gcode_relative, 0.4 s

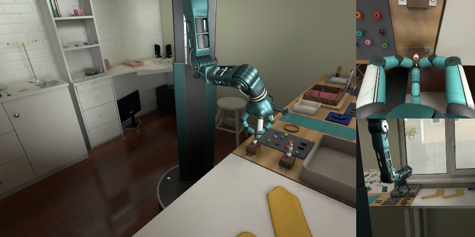R 333 223 76, 1 0 -100, 34 -94 0, 15, tips 0 -16 136, 14 8 137, -14 8 137. Base. Camera 1019 -12 501, -89 -7 -45, -6 100 -5

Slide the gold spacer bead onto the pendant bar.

G91 G1 X-12.4 Y63.7 Z3.6 A-0.2 B0.1 C-3.2 S15.0
